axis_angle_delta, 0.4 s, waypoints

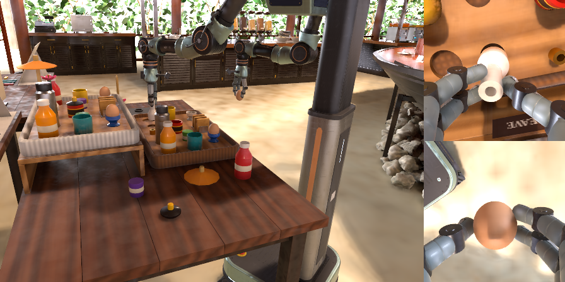R 441 -240 886, 0 0 -100, 87 -49 0, 35, tips 0 -27 145, 12 25 147, -12 26 147. L 580 237 904, -1 1 -100, -70 71 1, 13, tips 0 15 145, 12 -15 146, -12 -15 147. Base. Camera -447 1120 1259, 57 -73 -37, -78 -62 3

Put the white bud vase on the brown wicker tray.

right position: 0.0 0.0 0.0; gripper: 2.0; thumb: 0.0 0.6 -0.2; index: 0.0 -0.5 -0.1; middle: 0.0 -0.5 -0.1
left position: 0.2 0.1 -2.4; rotation: -0.13 -0.89 0.43 0.6; gripper: 0.0; thumb: 0.0 -0.4 -0.1; index: 0.0 0.3 -0.1; middle: 0.0 0.4 -0.1
base: 0.0 0.0 0.0
